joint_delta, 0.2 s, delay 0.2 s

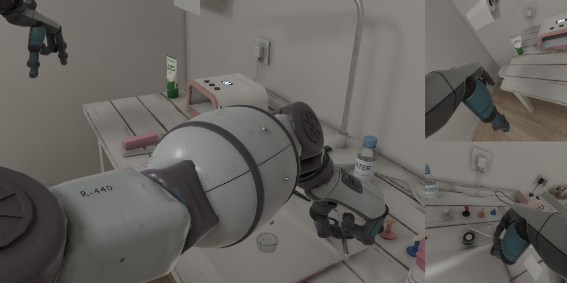R joints -9 69 34 88 39 -64 82, 497 -906 40, 17 3 -98, 13 -99 -1, 0, tips 24 45 133, 28 66 136, 9 55 81. L joints 81 9 -45 96 17 -98 46, 813 -72 179, 1 -1 -100, -100 1 -1, 73, tips 22 8 153, 21 -117 156, 8 -54 93. Torso joints 408. Camera -144 -888 524, 85 30 -44, 33 -94 1

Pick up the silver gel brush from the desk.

R467502536577577490397500t500506498i500495497m500501499 L505493424533510547570478t500483500i500513497m500500501
